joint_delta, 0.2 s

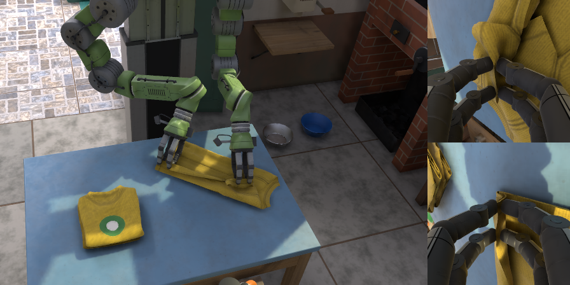R joints -52 -46 59 89 87 130 40, 364 -120 27, 50 -50 -71, -50 50 -71, 0, tips 18 -6 147, 18 10 147, -18 8 146, -18 -8 148. L joints -14 -28 33 106 21 -77 23, 514 90 35, 69 -16 -71, -69 16 -71, 0, tips 18 3 147, 18 -12 147, -18 -10 147, -18 6 147. Torso joints 647. Base. Camera 1344 -433 1096, -65 32 -68, 37 93 8

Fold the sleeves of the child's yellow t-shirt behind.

Rt500534477i500456467m500457467r500546464 L498505499494500501499500t501467477i500545466m500545466r500457465 B500500500
